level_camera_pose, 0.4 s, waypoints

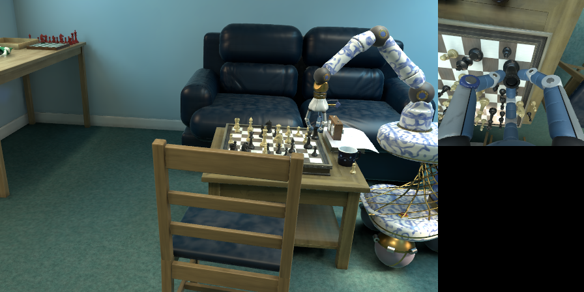R 484 637 1901, 1 100 1, -48 1 -88, 23, tips 0 -19 146, 18 10 146, -16 9 146. Base. Camera 839, 1 36 93, 100 -3 0
R621659725501600501452501412023t500500500i500500500m500500500 B500500500

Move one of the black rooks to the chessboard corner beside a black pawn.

R622676714500600500448500415008t500507497i491495496m509495496
